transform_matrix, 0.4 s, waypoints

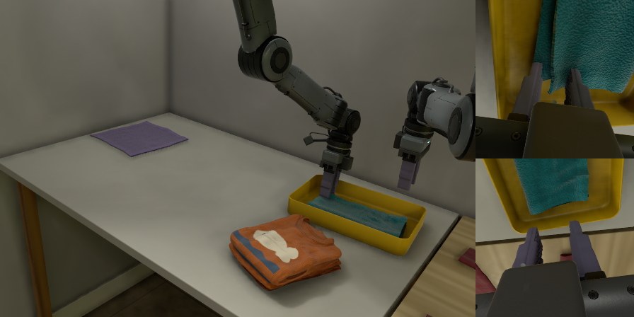R 323 -115 156, 0 0 -100, 100 -1 0, 34. L 378 98 30, -21 0 -98, -98 0 21, 30. Base. Camera -715 -302 612, 77 50 -40, 57 -82 6
right matrix: 0.007 1.000 -0.002 0.323 1.000 -0.007 -0.002 -0.115 -0.002 -0.002 -1.000 0.156; gripper: 0.034
left matrix: -0.004 -0.978 -0.206 0.378 -1.000 0.004 0.001 0.098 0.000 0.206 -0.979 0.030; gripper: 0.030
base: 0.000 0.000 0.000

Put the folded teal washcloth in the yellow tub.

left matrix: -0.003 -0.971 -0.241 0.377 -1.000 0.003 0.003 0.098 -0.003 0.241 -0.971 0.029; gripper: 0.019
